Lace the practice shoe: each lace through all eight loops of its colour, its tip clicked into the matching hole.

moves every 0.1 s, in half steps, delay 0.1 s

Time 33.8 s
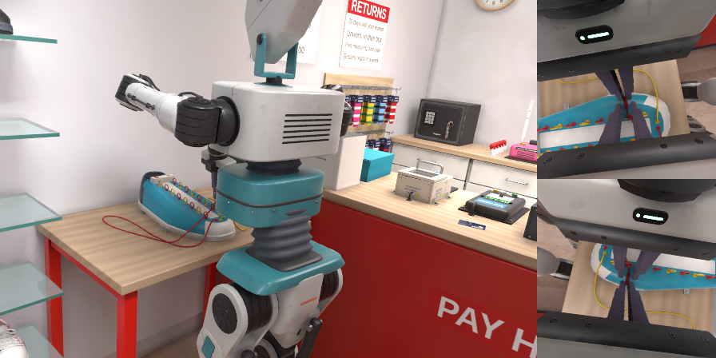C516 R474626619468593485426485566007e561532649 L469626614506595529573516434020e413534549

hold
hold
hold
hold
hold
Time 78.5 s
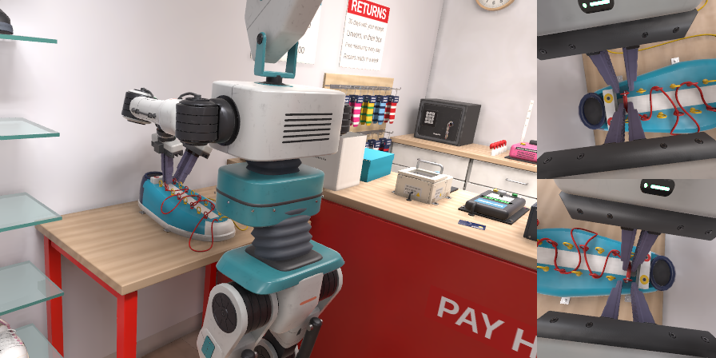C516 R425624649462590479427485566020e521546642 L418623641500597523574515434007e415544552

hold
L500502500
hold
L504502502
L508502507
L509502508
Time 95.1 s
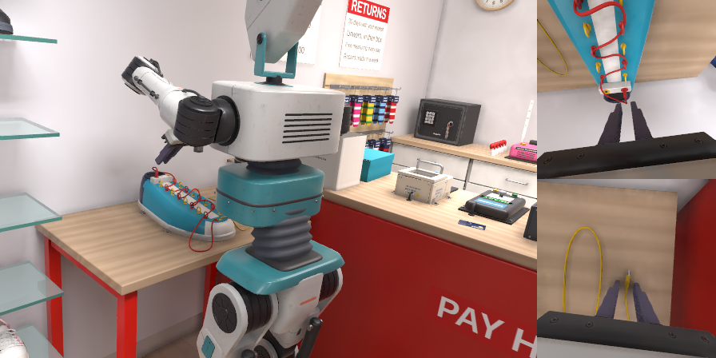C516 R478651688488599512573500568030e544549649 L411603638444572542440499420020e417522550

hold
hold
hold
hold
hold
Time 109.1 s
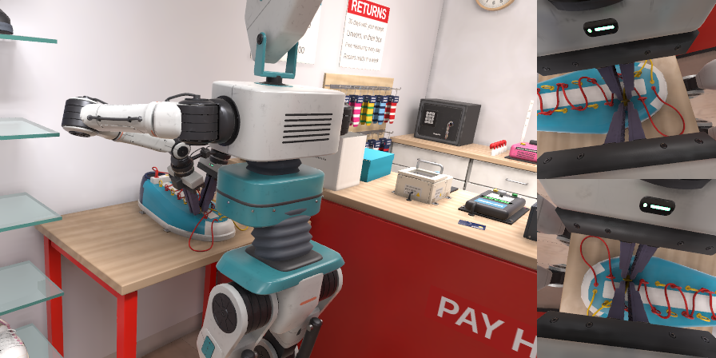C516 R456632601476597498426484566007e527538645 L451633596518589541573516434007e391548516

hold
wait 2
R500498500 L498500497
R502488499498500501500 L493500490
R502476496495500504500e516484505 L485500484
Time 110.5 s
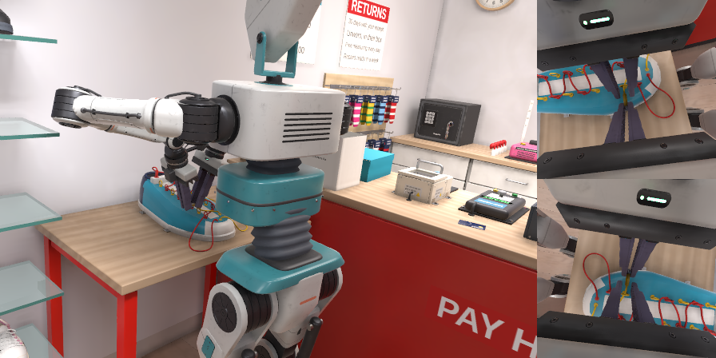C516 R450626593472596491427484566020e524536644 L445626587513592536573516433007e388542509

R500500500 L500500500
R501500502500500500480
hold
hold
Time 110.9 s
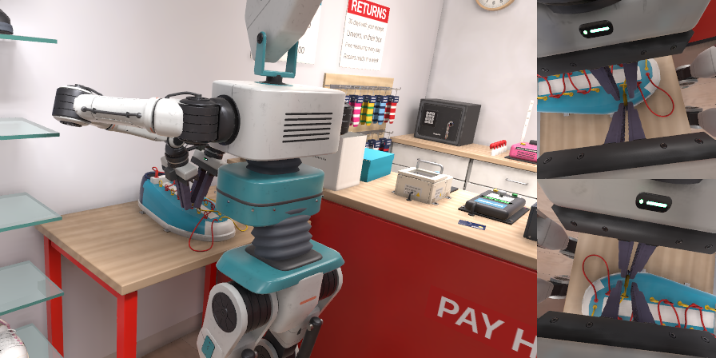C516 R450626592472595491426484566020e524537644 L445626587512593536573516433007e389541509

hold
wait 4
L500500500500500500513
hold
hold
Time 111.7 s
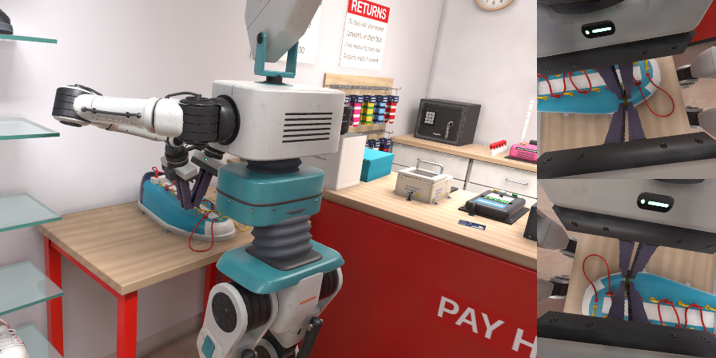C516 R450626592472595491426484566007e524537644 L445626587512593536573516434007e389541509

hold
hold
hold
R506500508 L501500502
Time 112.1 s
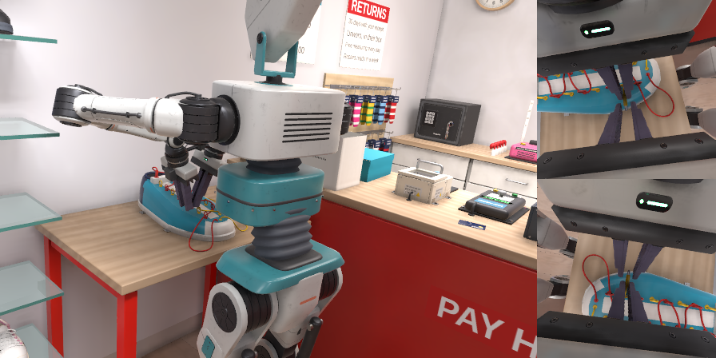C516 R450626592471595491426484566007e524537644 L445626587512593536573516434020e389541509

R524500532 L503500508
R541498559498500501500e568490521 L508496521
R550496577e587486523 L519492546498500501500
R552494586 L527488567
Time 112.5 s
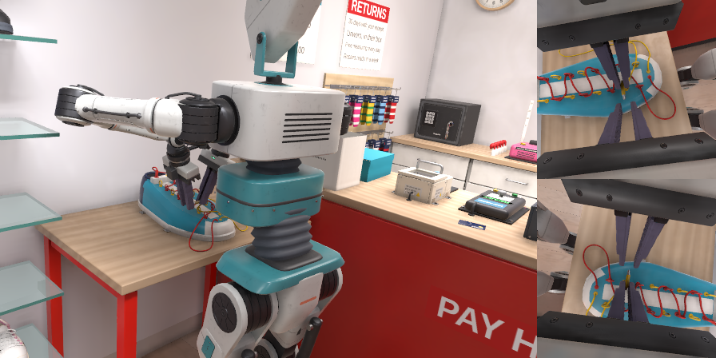C516 R456625601471595490426484566007e532536647 L447625590512593535573516434020e389541512

R553498588500500500500 L531488582e534492582
R547506583 L533494580
R527518567 L525506566500500500500
R509526546500500500500 L515518546
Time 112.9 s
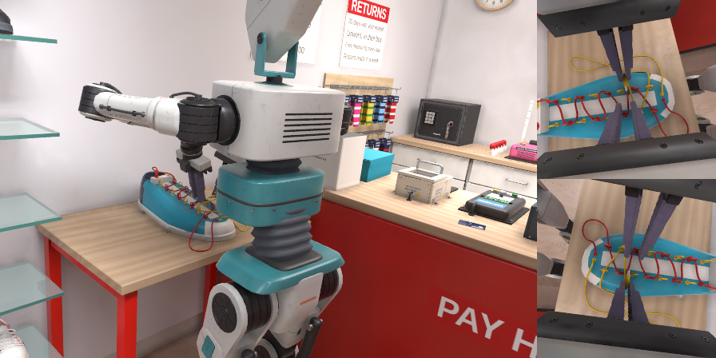C516 R467626620470595490426484566007e552535649 L454624607512593534573516433020e396540528

R494526525 L508526527501498502500
R487520510 L502526513
R485512496 L502522506498500501500
R486506488498500501500 L500516503
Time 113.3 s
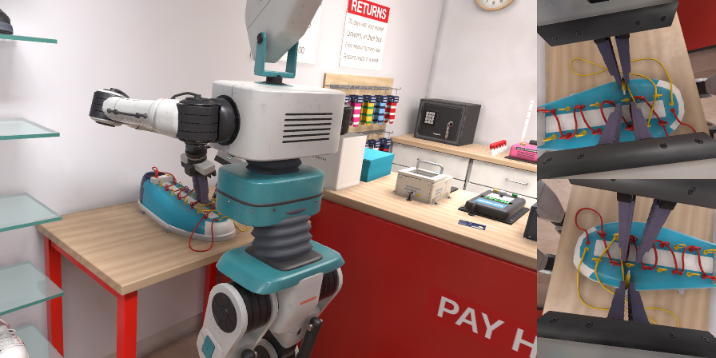C516 R465631625470595490426484566007e553538650 L455629613511593534573516434020e400544535

R488502487 L498510501
R490498490
R494498492 L500500500
R498500497
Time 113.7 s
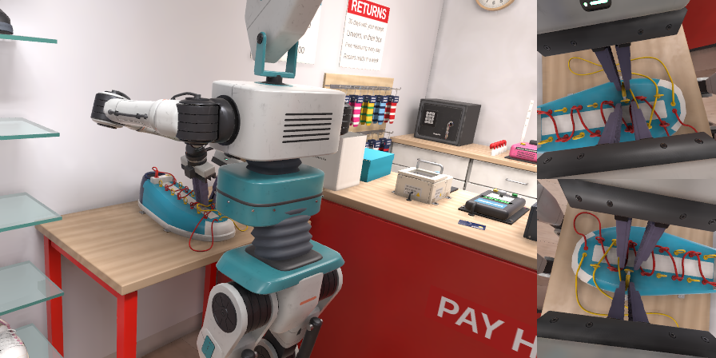C516 R463631622470595489426484566007e550539650 L455631613511594534573516433020e401545536

hold
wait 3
R499500498
R496500495
R491500492
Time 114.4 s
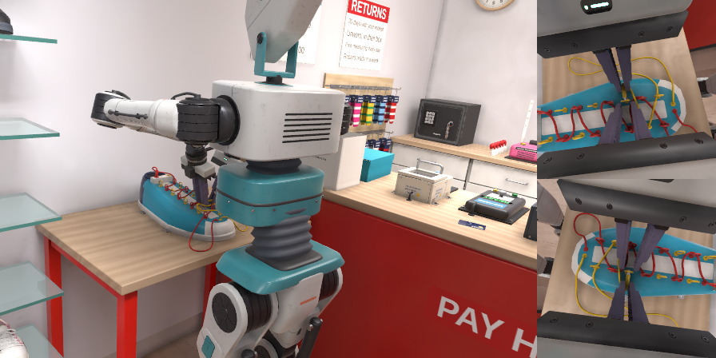C516 R463631622470595489426484566007e550539650 L455631613511594533573516433020e401545536

R491500492
R491502492e493494500
R493500490e490492500
R493500490
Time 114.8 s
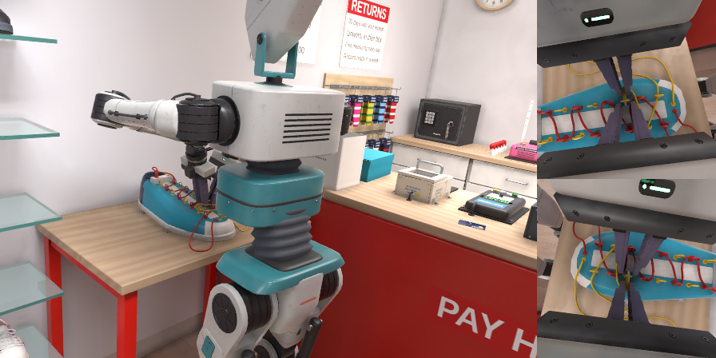C516 R461631620470595489426484566007e547539649 L455631613511594533573516433020e401546536

R492502493
R495502496
hold
hold
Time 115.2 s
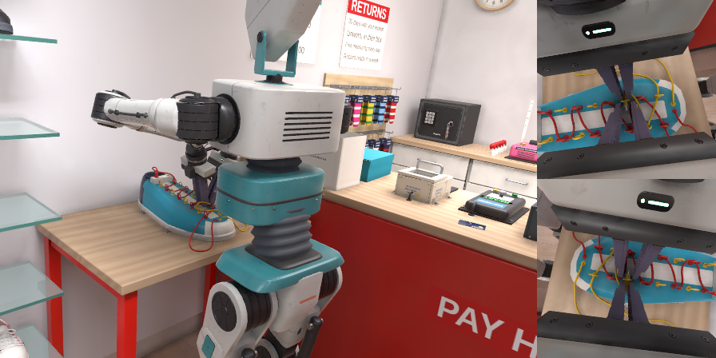C516 R460631618470595489426484566007e545538649 L455631613511594534573516433020e401545536

L500500500500500500490
L500500500500500500490
L500500500500500500490
hold
L500502500500500500490
L500502500500500500495
hold
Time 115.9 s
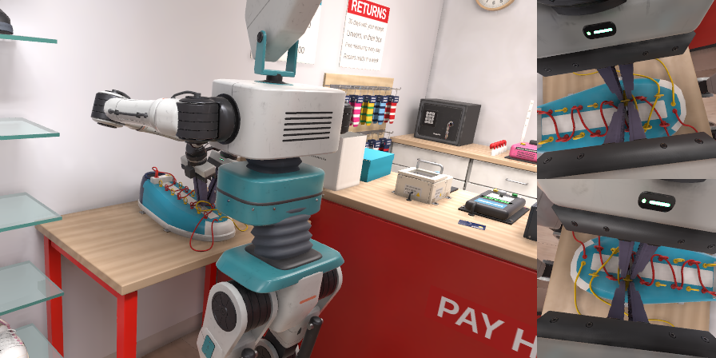C516 R460631618470595489426484566007e545538649 L455631613510594534573516433009e401545536

hold
hold
hold
R500500500500500500513
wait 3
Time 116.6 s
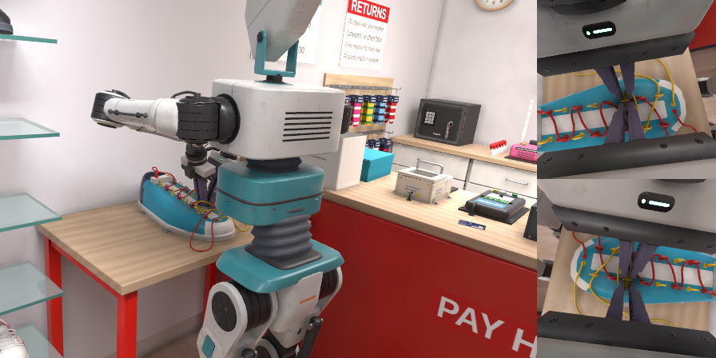C516 R460631618470595489426484566020e545538649 L455631613511594534573516434008e401545536

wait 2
R502496499 L496500498
R502486499 L490500490
R500474497 L483498480
R500468493502500499500 L479498478
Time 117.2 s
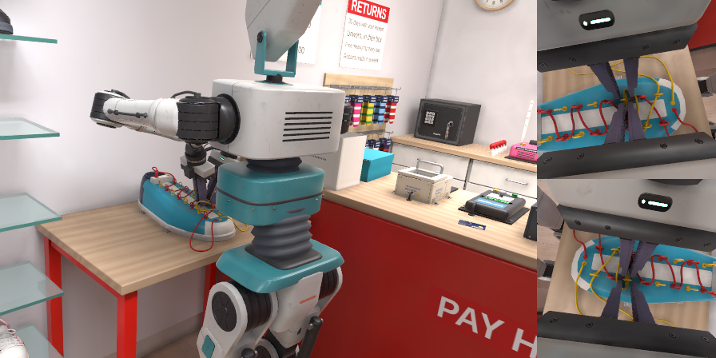C516 R460630618470595489426484566020e546538649 L454631612511594534573516433008e400545535

R494472485 L483488480
R481480474502500499500 L490474483502500499500
R474492469 L494470485
R474502472502502499500 L493476488503500498500
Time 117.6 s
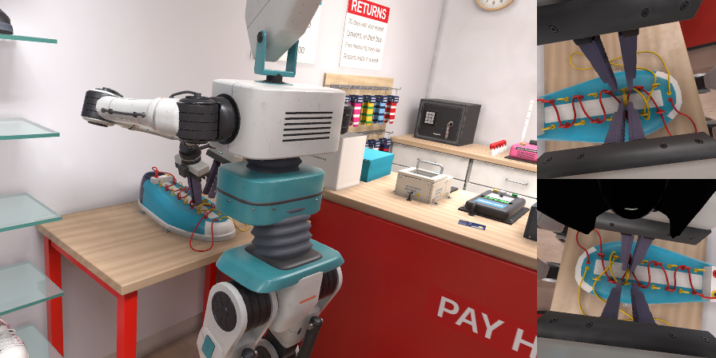C516 R458624615470595490426484566020e544535649 L451628607511593534573516434008e397543529

R482506483 L494486492
R492504493
hold
R500500500
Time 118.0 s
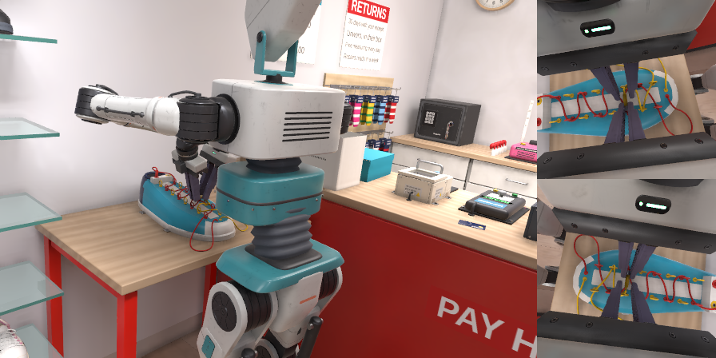C516 R454624611471595491427484566020e538535648 L449624605512593536573516434008e395542526

R500500500500498500480
hold
R500500500500500500500
hold
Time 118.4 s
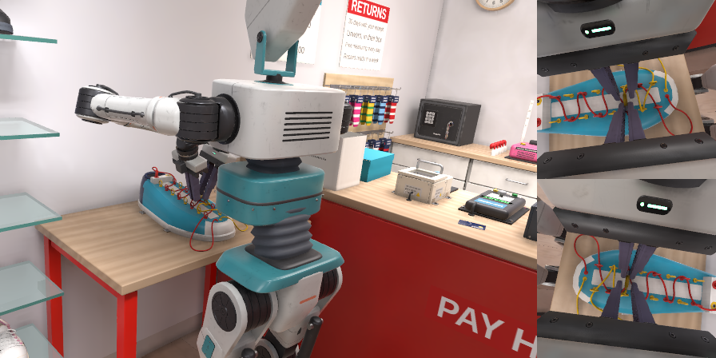C516 R454624611471595491426484566015e538535648 L449624605512593536573516434008e395542526

L502500499
hold
hold
hold
L500500500500500500512
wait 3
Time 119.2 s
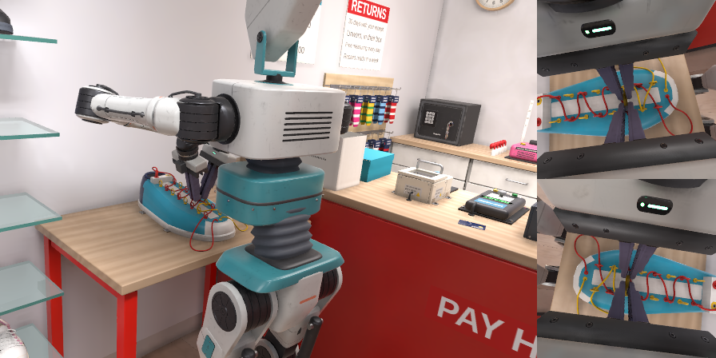C516 R454624611471595491426484566007e538535648 L449624605512593536573516434008e395542526

hold
hold
R494500509502500499500 L486500501
R484496525e486490495 L462498503502502499500
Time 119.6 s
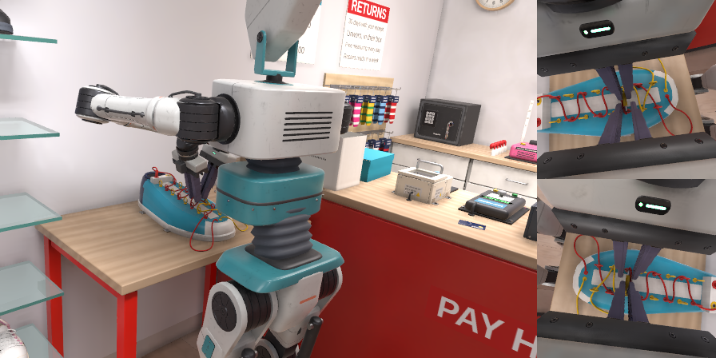C516 R454624611471595491426484566007e538535648 L449624605512593536573516434020e395542526

R474500532503502498500e481492494 L449498505502502496500e485498466
R473508530505502496500 L450500507504500495500e486494471
R477514522 L466508508505500496500e493502480
R487518512503500498500 L484520505
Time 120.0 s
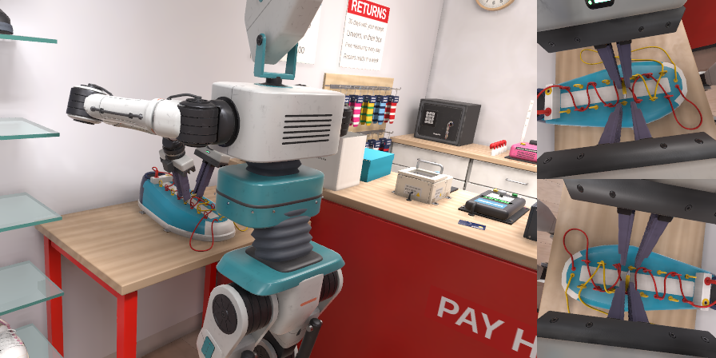C516 R449625617473596493427484566007e534535647 L439625607514592537573516434020e392541520

R492516503503500498500 L494524505503500498500
R493512498503502498500 L498522504503500498500
R491506494505502496500 L500514503503502498500
R491502492 L501506502503502498500
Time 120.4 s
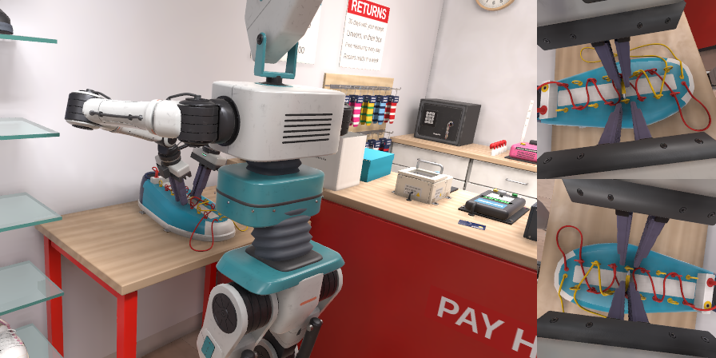C516 R447628618475597496427484566007e530536646 L438629608516590539573516434020e392544519

R494500492503500498500 L500502500503500498500
R496500495 L501500502
hold
hold
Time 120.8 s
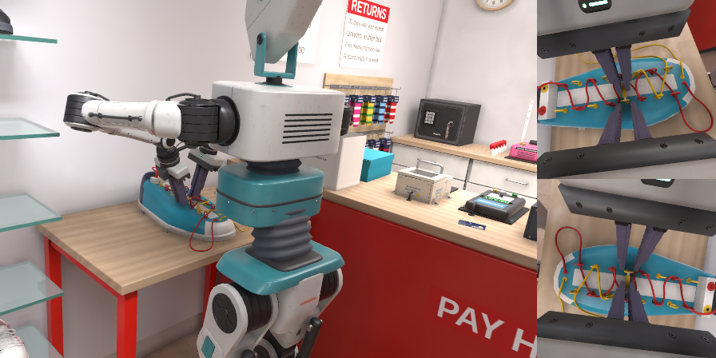C516 R446628616477597498426484566007e526535644 L438630608518589541573516434020e391546518

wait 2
R498502501
R497502500
R494502495
R491500492
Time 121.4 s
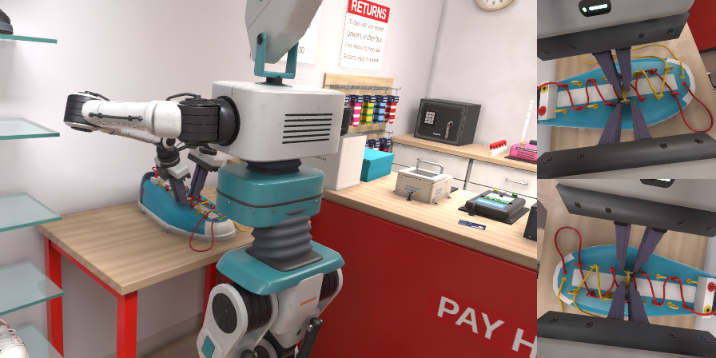C516 R445628616477597498426484566007e526536644 L438630608518590541573516434020e391546518

R491500492
R492500493
R491502492
R491502492
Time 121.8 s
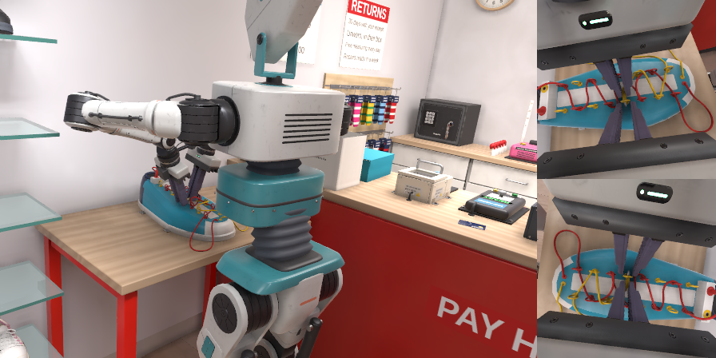C516 R444629614477597498427484566007e524536644 L438630608518590541573516434020e391546518

R495500494
R498500497
hold
hold
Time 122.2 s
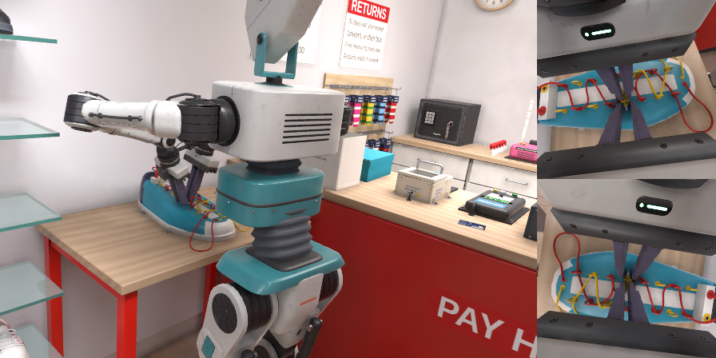C516 R442629613477597498426484566007e522536643 L438630608518590541573516434020e391546518

L499500498500500500480
hold
hold
hold
hold
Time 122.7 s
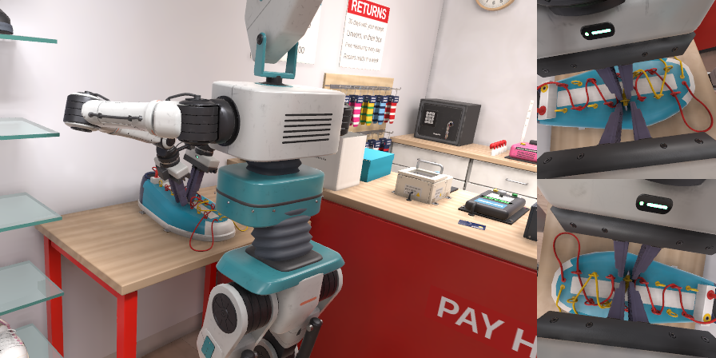C516 R443629613477597498426484566007e522536643 L438630608518590541573516434009e391546518

hold
hold
hold
R498500501500500500513
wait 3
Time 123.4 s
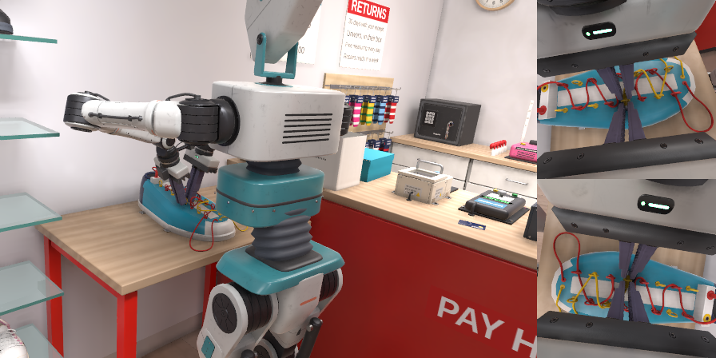C516 R442629613477597498426484566019e522536643 L438630608518590541573516434007e391546518

R502500499
hold
hold
hold
R500494500498500501500 L496502495
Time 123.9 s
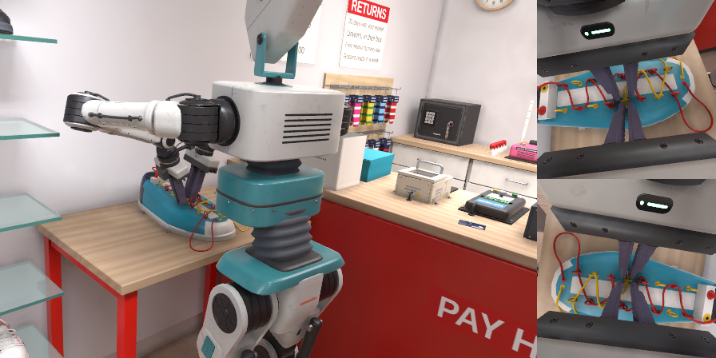C516 R443629613477597498426484566020e522536643 L438630608518590541573516434007e391546518

R502484499497500502500 L490502490
R502474496496498505500 L484500482
R501470494496498505500 L480498477
R491474484495500504500 L479488476498500501500
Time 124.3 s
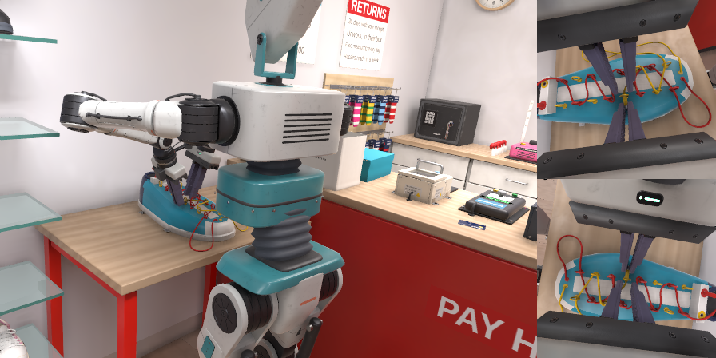C516 R443625613474596495426483566020e525535644 L435630605518589541573516434007e390546515

R476486468495500504500e478494491 L482470476494498505500
R468496464497498502500e468498487 L487466480492498509500
R473504470497498502500e474504489 L492474483492498509500
R483508480497500502500 L494484489494498505500
